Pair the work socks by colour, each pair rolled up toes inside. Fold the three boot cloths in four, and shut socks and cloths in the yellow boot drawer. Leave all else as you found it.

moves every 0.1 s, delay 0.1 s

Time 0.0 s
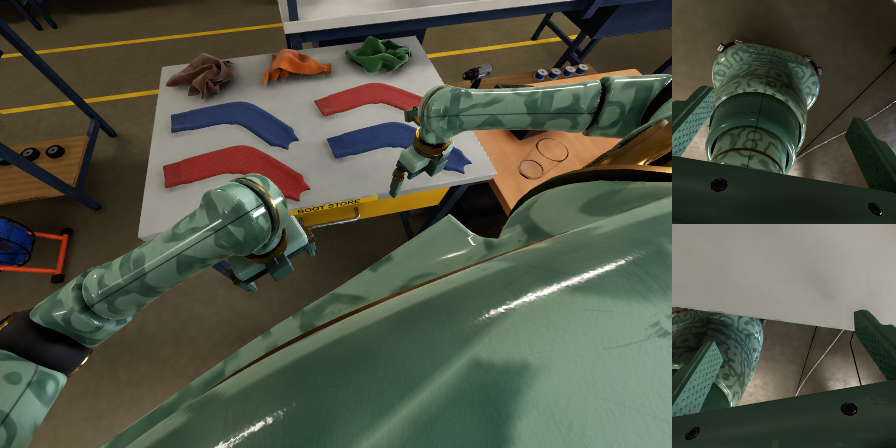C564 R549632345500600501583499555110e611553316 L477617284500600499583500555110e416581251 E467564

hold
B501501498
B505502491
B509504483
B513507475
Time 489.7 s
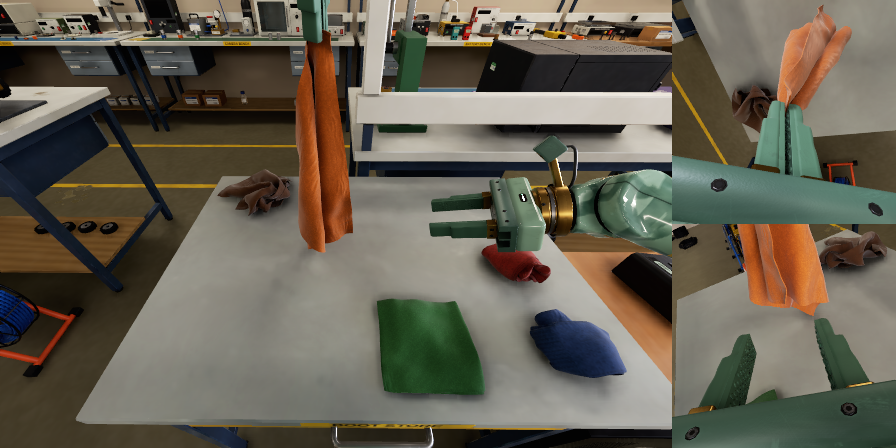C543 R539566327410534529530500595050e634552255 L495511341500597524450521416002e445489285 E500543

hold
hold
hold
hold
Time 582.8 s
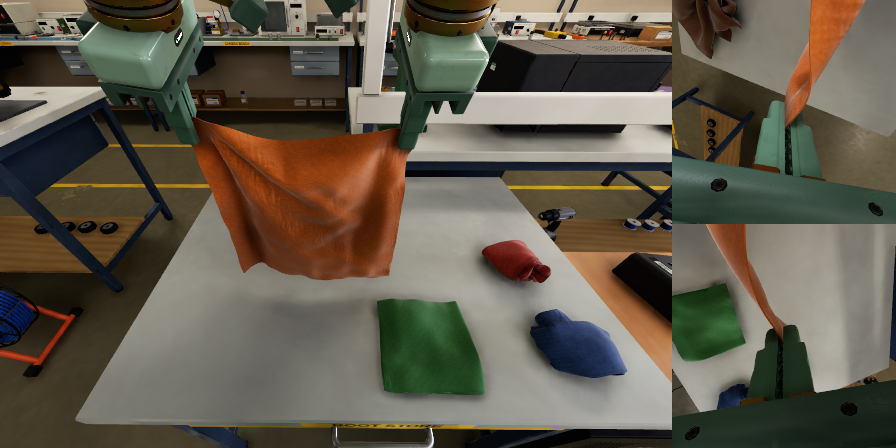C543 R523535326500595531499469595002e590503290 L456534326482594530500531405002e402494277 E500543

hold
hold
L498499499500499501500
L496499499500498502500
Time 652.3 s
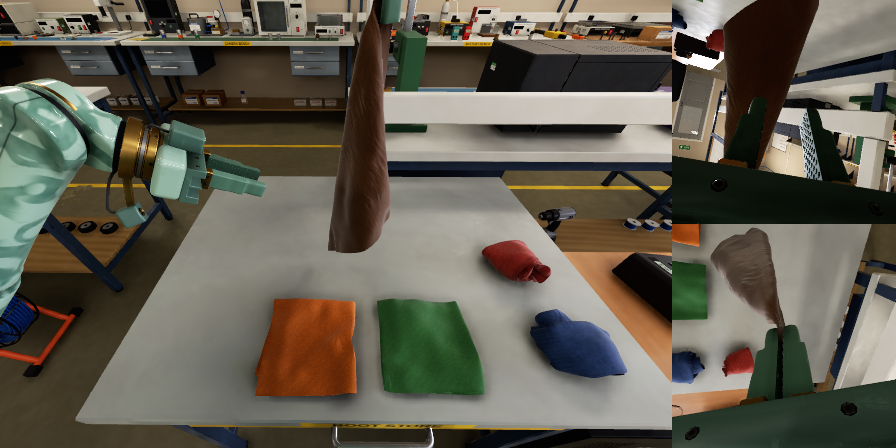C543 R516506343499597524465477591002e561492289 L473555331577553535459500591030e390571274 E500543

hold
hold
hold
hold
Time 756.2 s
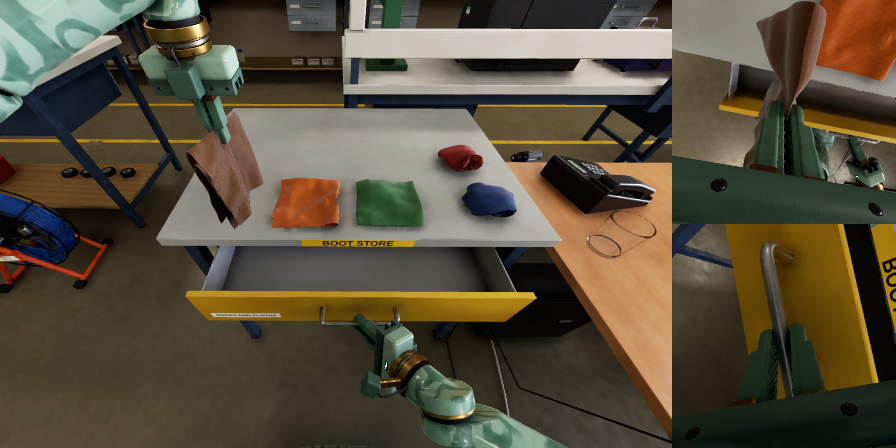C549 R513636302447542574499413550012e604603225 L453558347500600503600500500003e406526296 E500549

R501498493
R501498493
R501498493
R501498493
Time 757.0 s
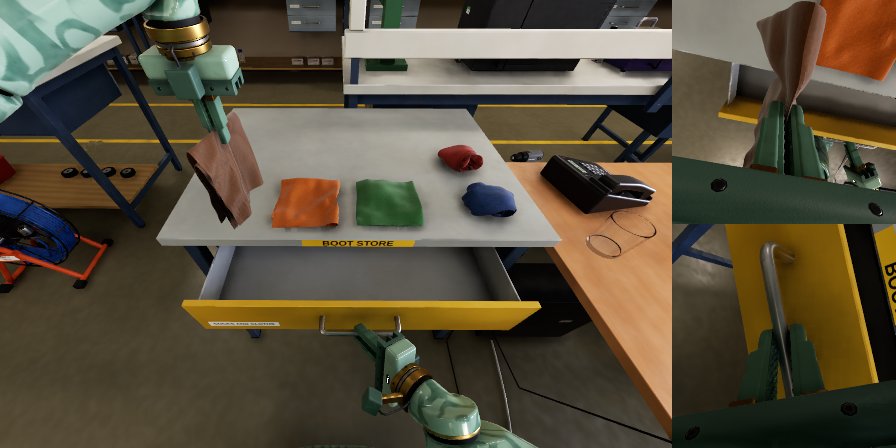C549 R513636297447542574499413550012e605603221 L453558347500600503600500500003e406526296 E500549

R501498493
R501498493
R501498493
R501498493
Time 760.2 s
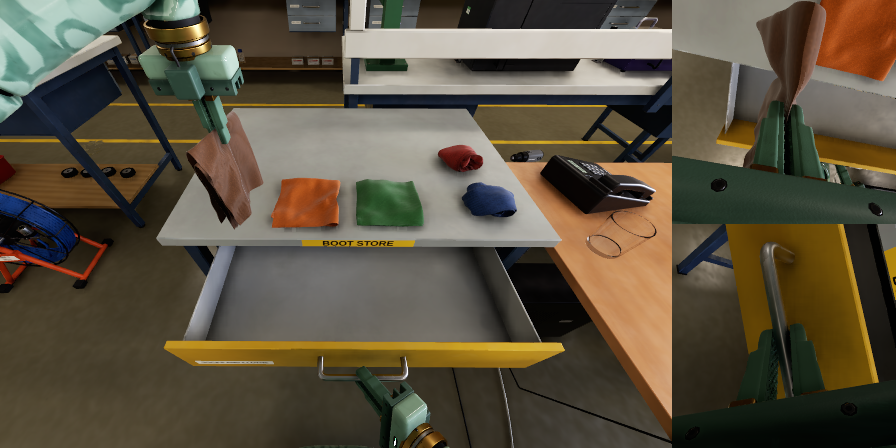C549 R513636277447543573499413550012e605598203 L453558347500600503600500500003e407526296 E500549

R502497496
hold
hold
R500499499500500500500
hold
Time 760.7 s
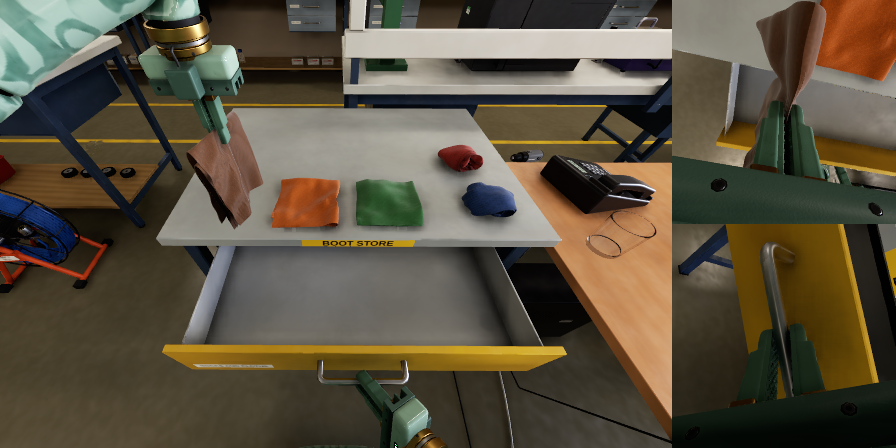C549 R513636276447543573499413550012e605598203 L453558347500600503600500500003e406526296 E500549

hold
hold
R500500500
hold
hold
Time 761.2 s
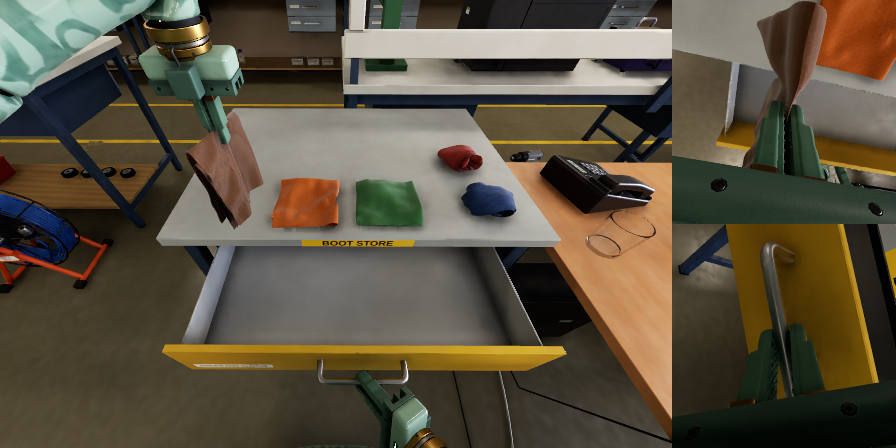C549 R513636276447543573499413550012e605598203 L453558347500600503600500500003e406526296 E500549

hold
R500500500500500500522
hold
hold
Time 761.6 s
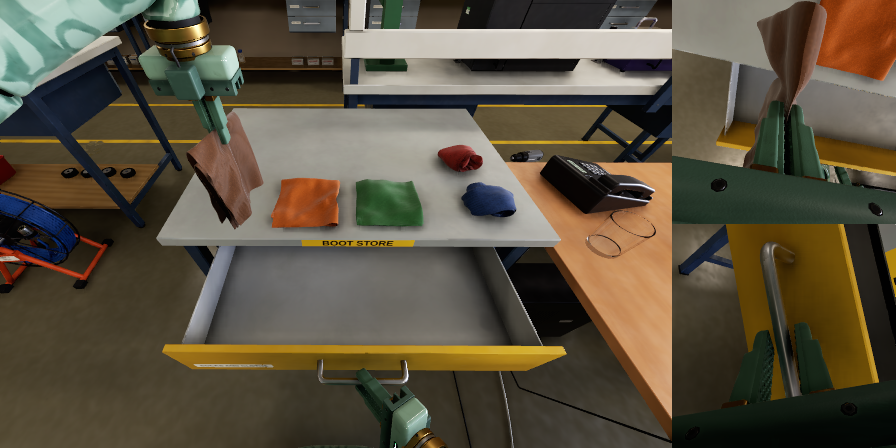C549 R513636276447543573499413550033e605598203 L453558347500600503600500500003e406526296 E500549

hold
R500499499
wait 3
R506495492
R511490485501500500500
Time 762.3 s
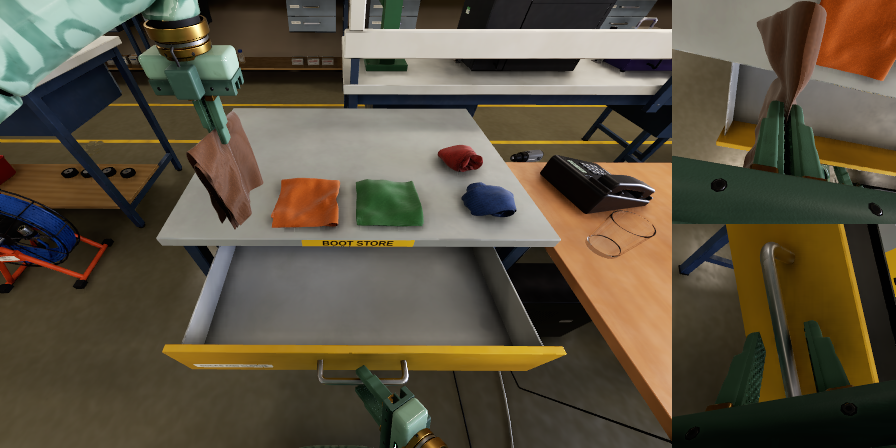C549 R513636275447543573499413550034e605598203 L453558347500600503600500500003e406526296 E500549

R512485485505500501500
R510482488509499501500
R507481493513498501500
R503481497515497501500
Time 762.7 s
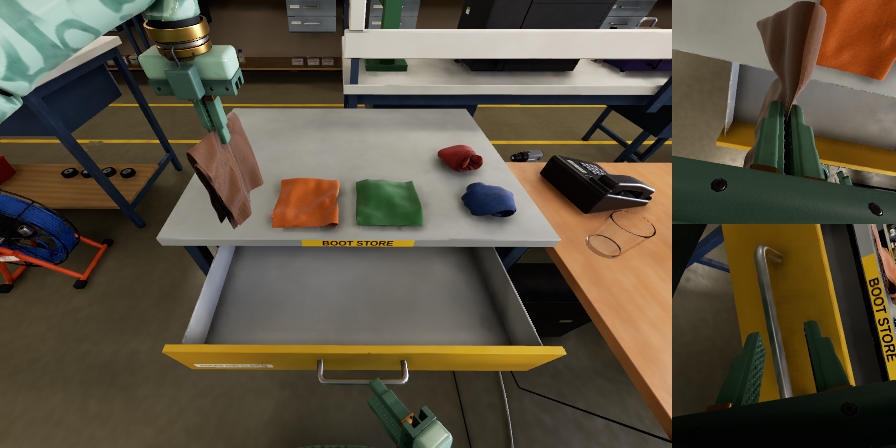C549 R518629269446536576499409542034e609591196 L453558347500600503600500500003e406526296 E500549

R501481498516497501500
R500481499517497501500
R500480500517497501500
R500478500517497501500
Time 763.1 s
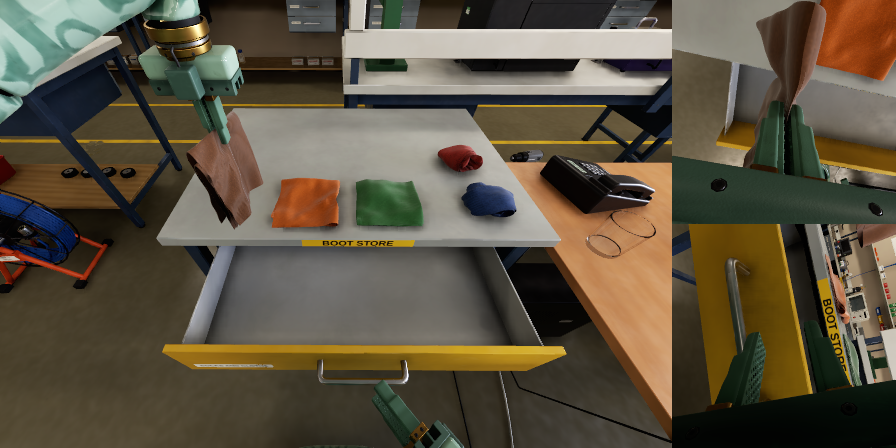C549 R519621269442516580499402519034e611588194 L453558347500600503600500500003e406526296 E500549

R499474501516497502500
R499470504515499501500
R499467512513501501500
R498467519510502501500
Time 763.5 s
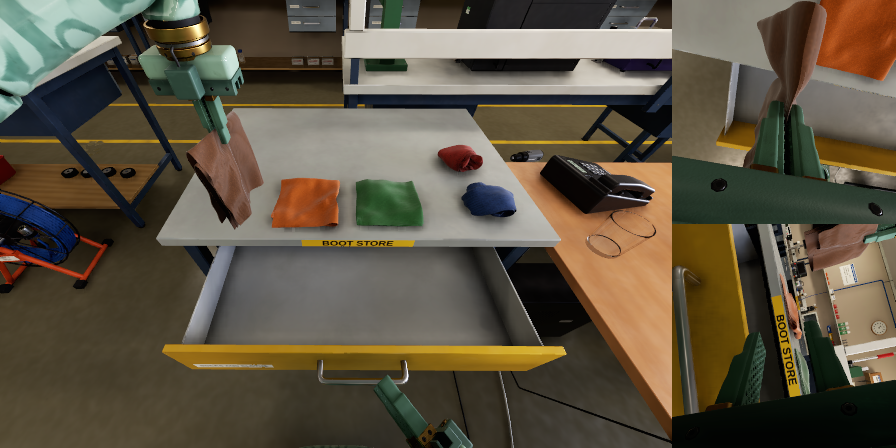C549 R519609270440497580500400496034e615588199 L453557347500600503600500500003e406526296 E500549

R498468525508503500500
R499472530507504500500
R501480534500504500500
R504488536493504500500e476515491
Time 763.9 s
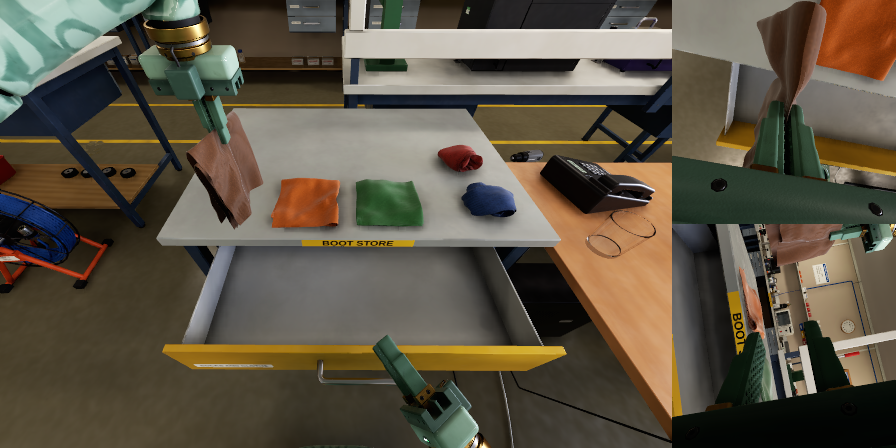C549 R518596284444489582500401487034e609594200 L453558347500600503600500500003e406526296 E500549

R506491534491503501500e484514504
R507492534492502501500
R508495536492502500500
R509497537491503499500
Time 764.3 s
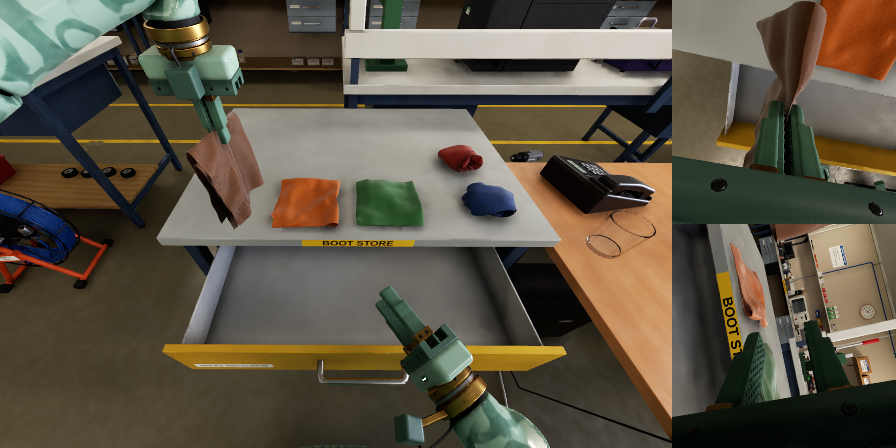C549 R520593298447497585501400497034e606598205 L453557347500600503600500500003e406526296 E500549

R510497536490503499500
R511496536489503499500
R513496534488505500500
R514497529487506501500
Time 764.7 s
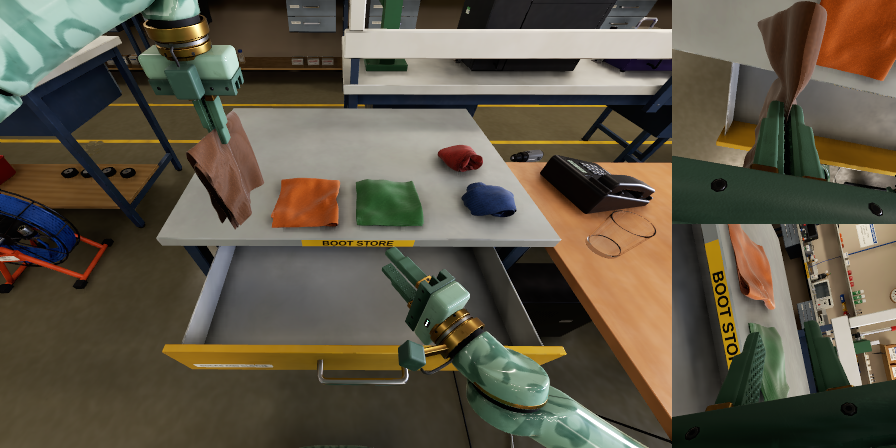C549 R525591314451510587500401512034e611598226 L453557347500600503600500500003e406526296 E500549

R509498517491504501500
R503498506
hold
hold
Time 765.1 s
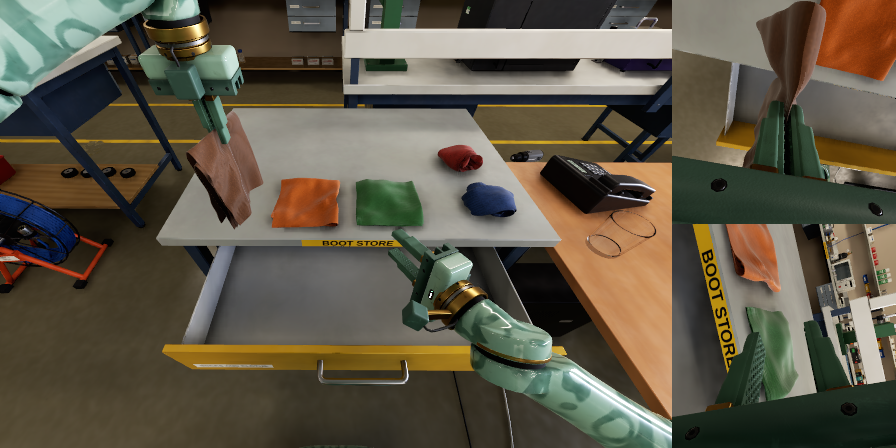C549 R528590321455519588502402522034e612597235 L453557347500600503600500500003e406526296 E500549

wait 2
R504501508494505503500
R509501515489509505500
R511499516488511505500
R513498514488511505500
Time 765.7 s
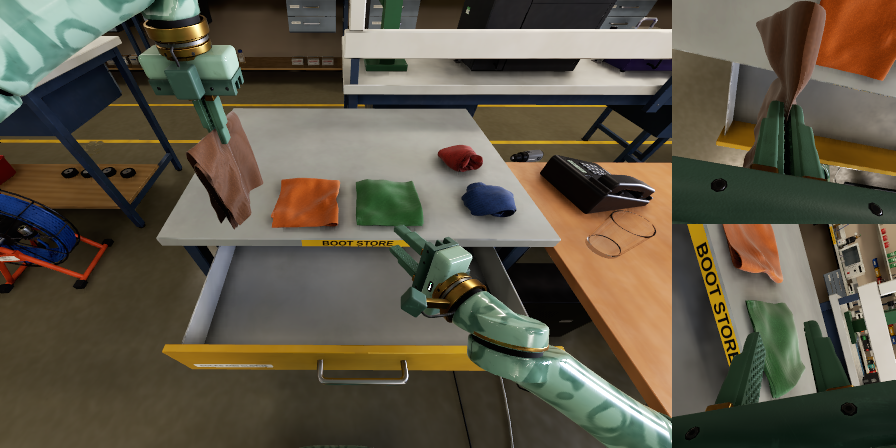C549 R530591324460524589507405529034e610599238 L453557347500600503600500500003e406526296 E500549

R514498512488511506500
R514498510488511506500
R514498509488511505500
R514498509489511505500
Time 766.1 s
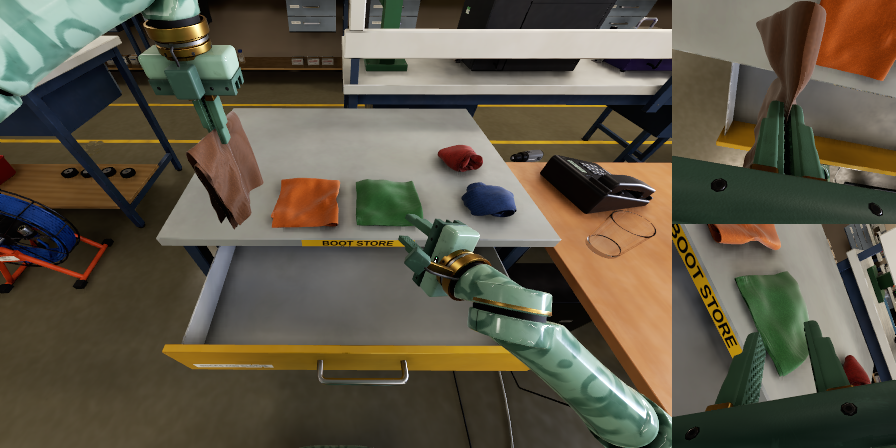C549 R536590330474539588523414545034e601603244 L453557347500600503600500500003e406526296 E500549

R514498508489511505500
R514498507488511505500
R513498506488511505500
R512498506488511505500
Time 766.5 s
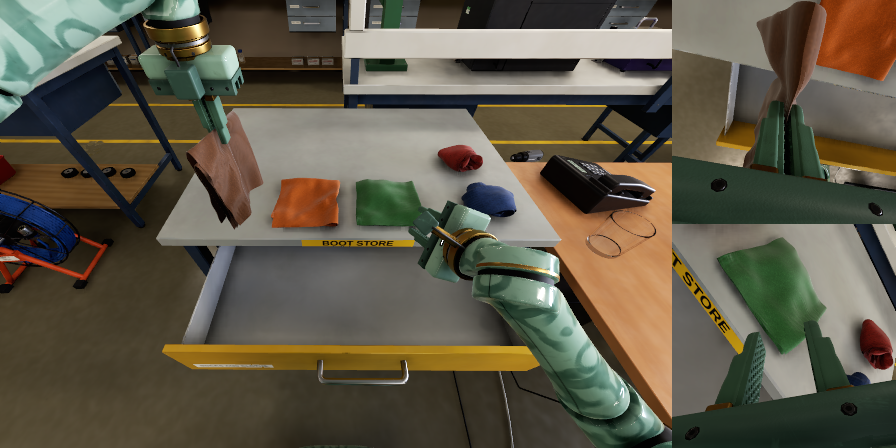C549 R542590333483551584536424554034e595605249 L453557347500600503600500500003e406526296 E500549

R512498506488511505500
R511497505489511505500
R511497504489511505500
R510497504488511505500
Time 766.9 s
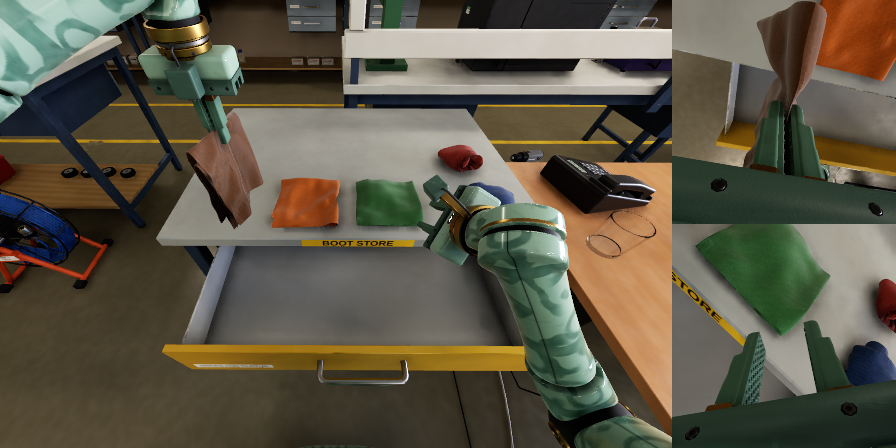C549 R548589336492565575553439559034e582606259 L453557347500600503600500500003e406526296 E500549

R510498504488511505500
R510498504488511505500
R509497503489511505500e465494518
R506496503490510504500e515483523
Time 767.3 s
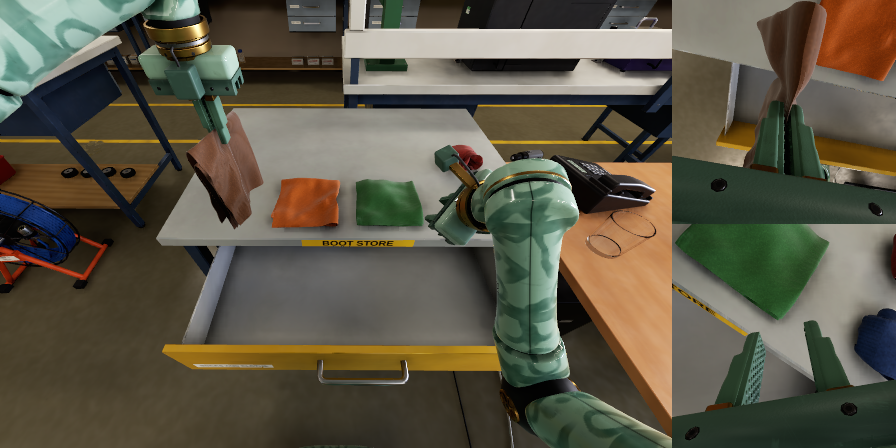C549 R552588338497578563567455559034e567605266 L453557347500600503600500500003e406526296 E500549

R507498502489510504500e563469527
R511500501488511505500e571460525
R510499500487511506500e558457521
R509498499487511506500e545458517
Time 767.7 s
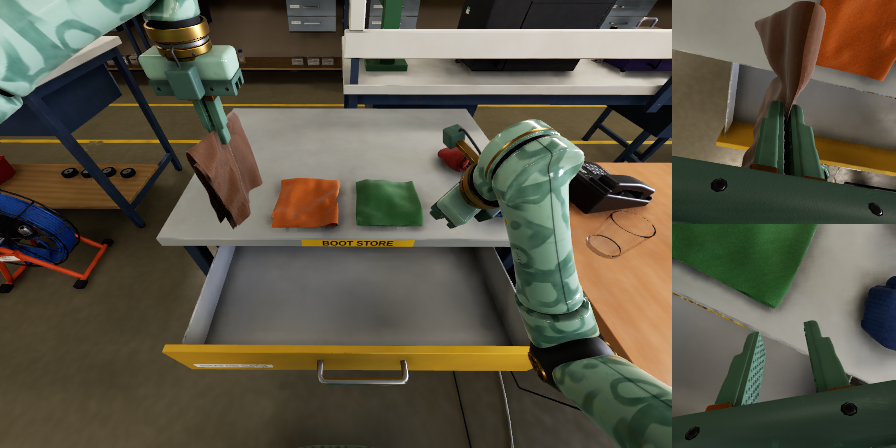C549 R554587339500585552577467555034e586594275 L453558347500600503600500500003e406527296 E500549

R507498498489509505500e531467511
R506499498492506504500e520476507
R503499499496504502500
hold
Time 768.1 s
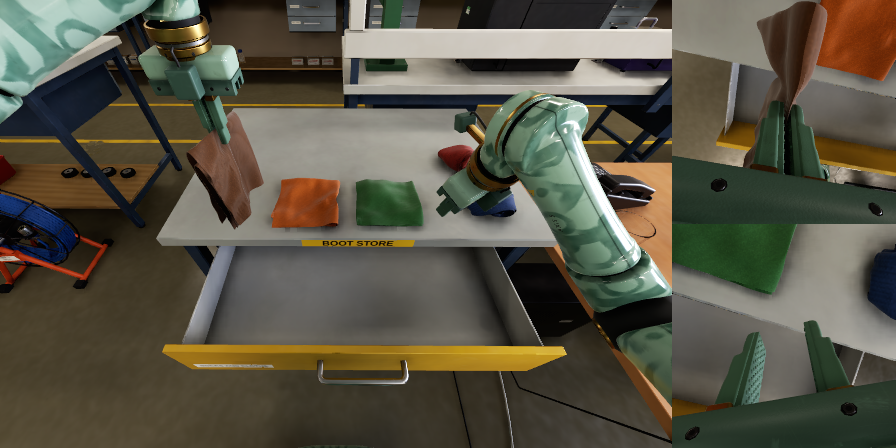C549 R557586339500592538586481548034e601580281 L453558347500600503600500500003e406526296 E500549

hold
hold
hold
hold
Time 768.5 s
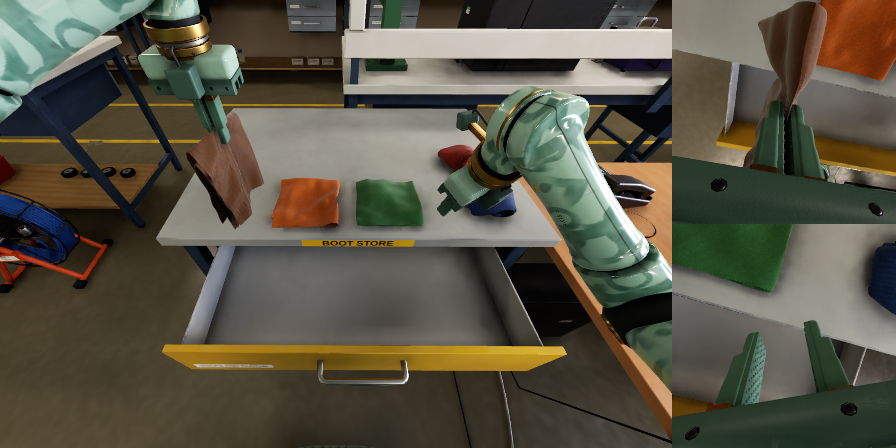C549 R557586339500593537587482546034e601578281 L453557347500600503600500500003e406526296 E500549

hold
hold
hold
L497500493
L495501485
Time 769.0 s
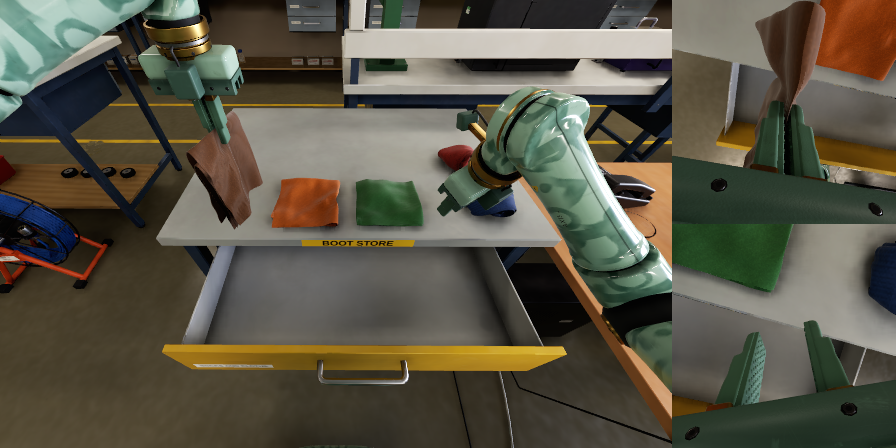C549 R557586339500593537587482546034e601579281 L453557347500600503600500500003e405526295 E500549

R500499499 L492503478
L491505475499499500500
L490508474
L490510473
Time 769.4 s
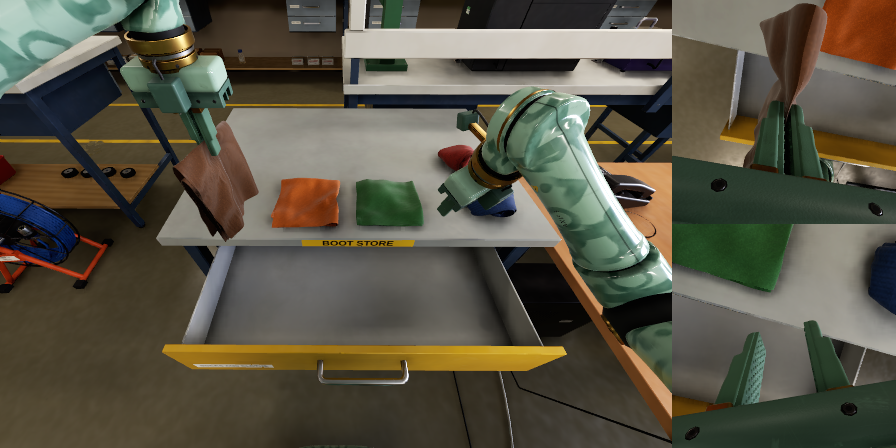C549 R557586339500593537587482547034e602579281 L450559338500600503600500501003e397527290 E500549

L489512474
L489513476498500500500
L490516478e483513487
L491519479
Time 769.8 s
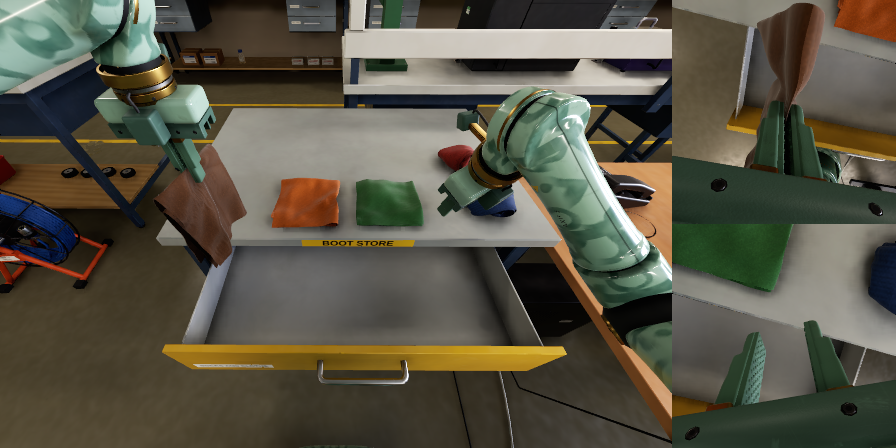C549 R557586339500593537587482547034e602579281 L446564328500600502600500501003e390529285 E500549

L491522482
L492523484499500500500
L493524486
L493525488
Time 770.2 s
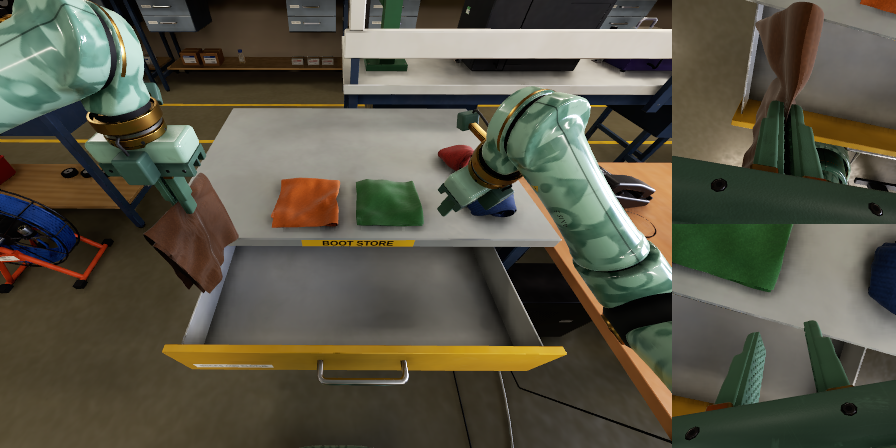C549 R557586339500593537587482547034e602578281 L442575319500600501600500501003e383537279 E500549

L493526490499500500500
L494526491
L496521494
L497514496
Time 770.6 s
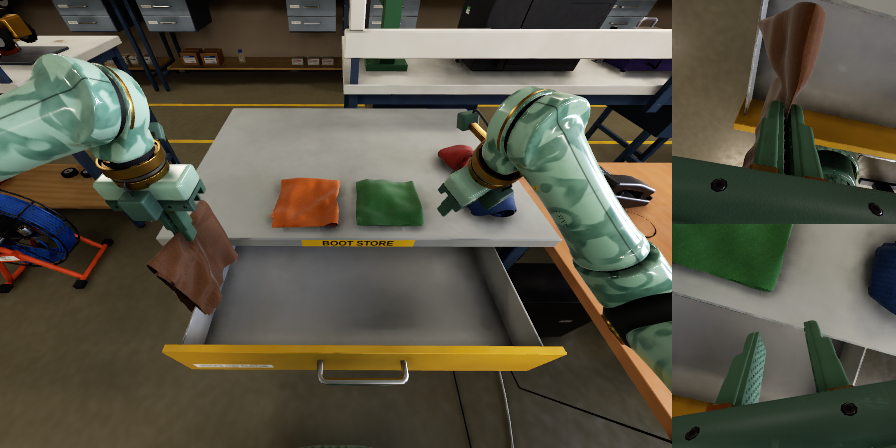C549 R557586339500593537587482547034e602578281 L439585316500600500600500501003e380542275 E500549

L499506498
hold
hold
hold
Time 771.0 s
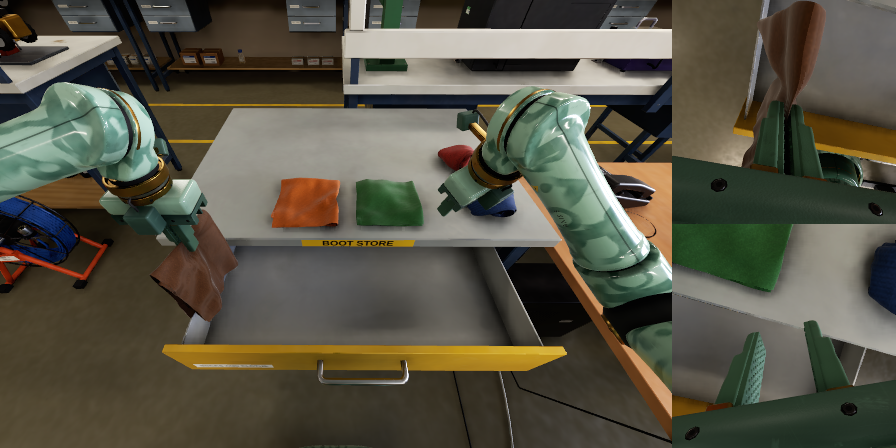C549 R557586339500593537587482546034e602578281 L439589315500600500600500501003e380545274 E500549

hold
hold
hold
hold
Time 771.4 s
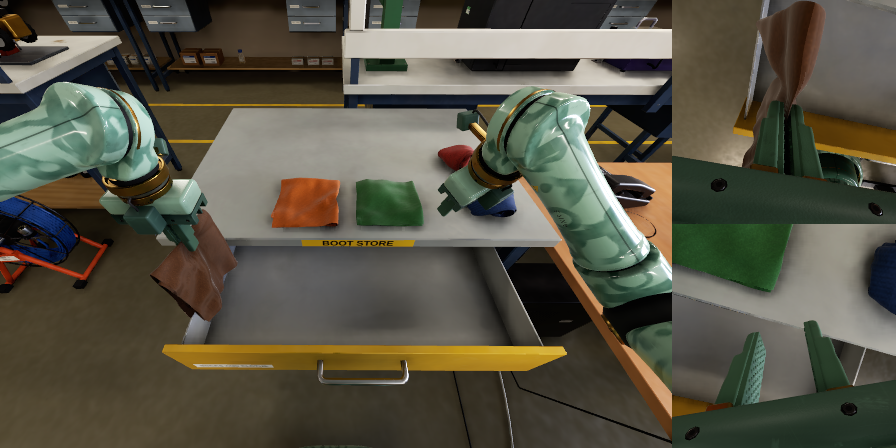C549 R557586339500593537587482546034e602578281 L439589315500600500600500501003e380544274 E500549

hold
hold
hold
L498505499e500507498
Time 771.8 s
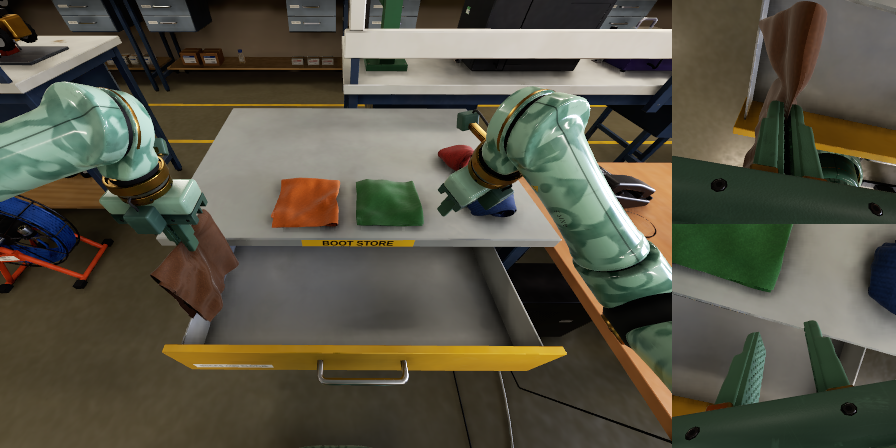C549 R557586339500593537587482546034e602578281 L439589315500600500600500501003e380544274 E500549

L496510499
L495516499
L495519500
L496520500
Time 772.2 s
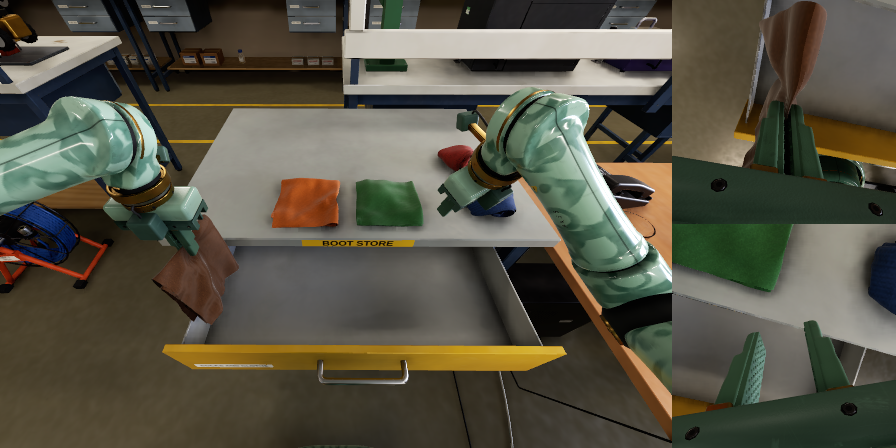C549 R557586339500593537587482547034e601579281 L437593315500600500600500501003e379548273 E500549

L497520500
L498520499
L499520499
L500521500500500502500
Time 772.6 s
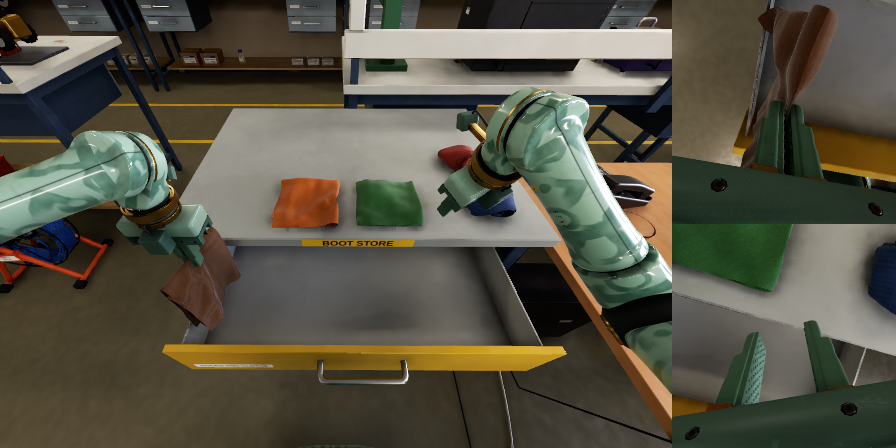C549 R557586339500593537587482547034e601579281 L436604315500600500600500501003e379554270 E500549

L501521500500500503500
L503520500500500505500
L506518499501500507500
L510515499501500509500
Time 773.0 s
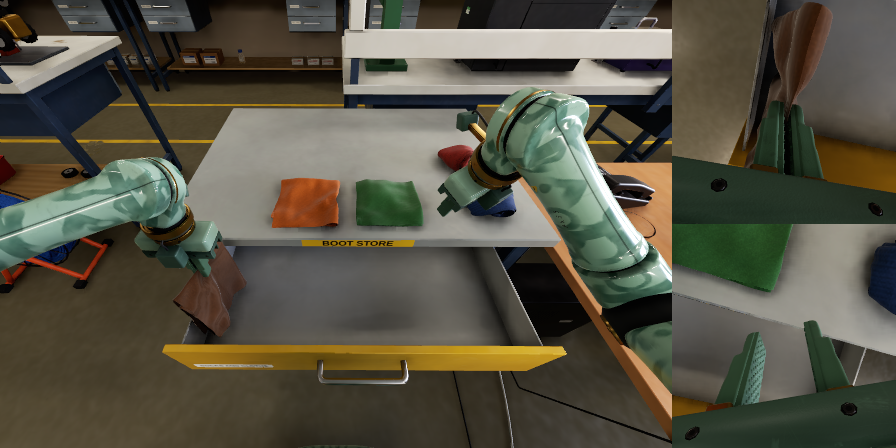C549 R557586339500593537587482546034e601579281 L436612315496600499600504501003e381557272 E500549

L513513500500500510500
L514513500500500510500
L515513500500500510500
L515512500500500510500
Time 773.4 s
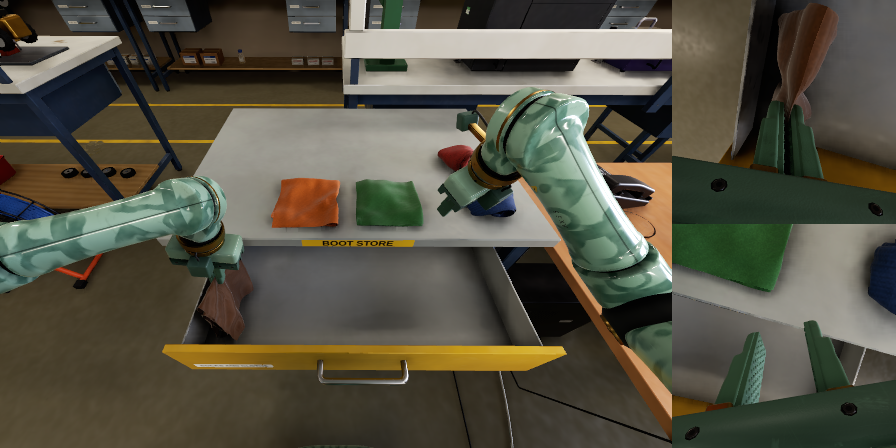C549 R557586339500593537587482546034e601579281 L442619315480598500598520501003e391561282 E500549

L515512500501500509500
L514512499501500508500
L514512499500500508500
L514512500500500508500
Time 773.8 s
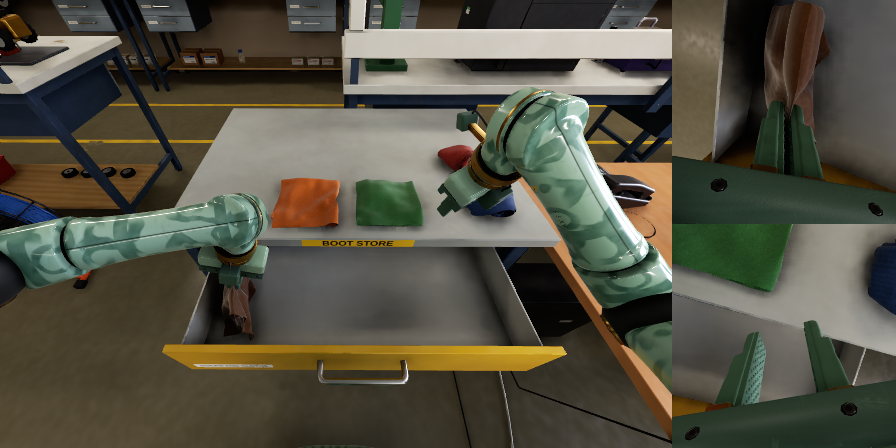C549 R557586339500593537587482546034e601579281 L448624315468595500595532501003e399562287 E500549

L515513500500500508500e527508512
L515513499500500508500
L514513499500500508500
L514512500501500507500
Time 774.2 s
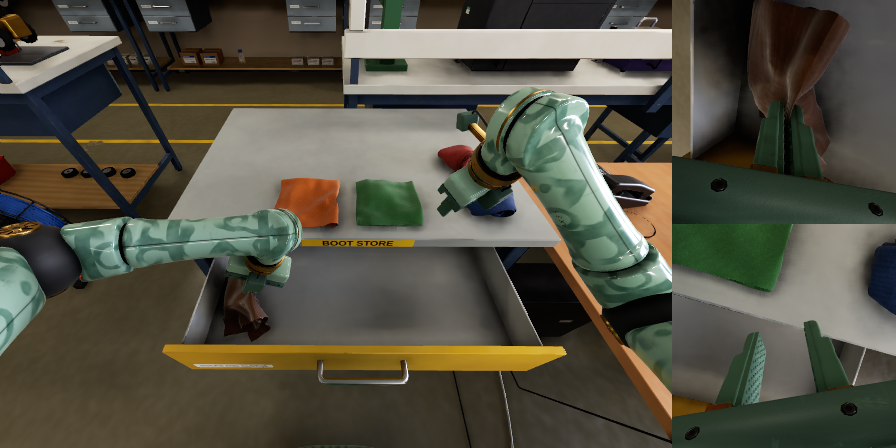C549 R557586339500593537587482546034e601579281 L454630315456590499590544501003e411565293 E500549

L515512500501500507500
L514512499500500507500
L514513499500500507500
L514513500500500507500
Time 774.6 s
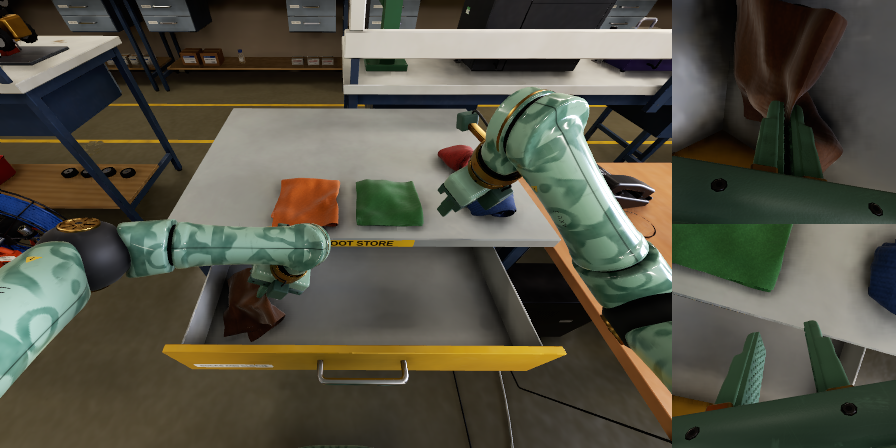C549 R557586339500593537587482546034e601579281 L460636315446584499584554501003e423567296 E500549

L515513500500500507500
L516511499500500507500
L516509499500501507500
L514505500501501505500
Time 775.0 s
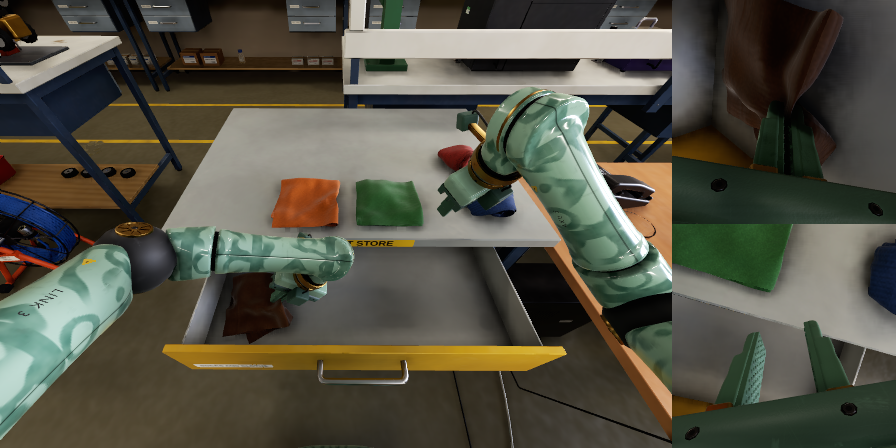C549 R557586339500593537587482546034e601579281 L467642315436577499577564501003e440571297 E500549

L510503500501500503500
L505501499
hold
hold
